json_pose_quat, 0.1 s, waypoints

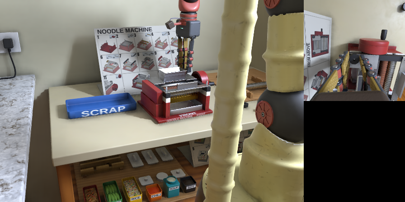R 614 -45 137, -1 0 -100, -98 -19 1, 26. Camera -359 430 432, 87 -30 -38, -32 -95 0
{"arm": {"position": [0.614, -0.045, 0.137], "rotation": [0.001, 0.772, -0.635, -0.005], "gripper": 0.026}}

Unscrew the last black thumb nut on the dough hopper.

{"arm": {"position": [0.615, -0.046, 0.136], "rotation": [-0.001, 0.864, -0.504, -0.005], "gripper": 0.021}}
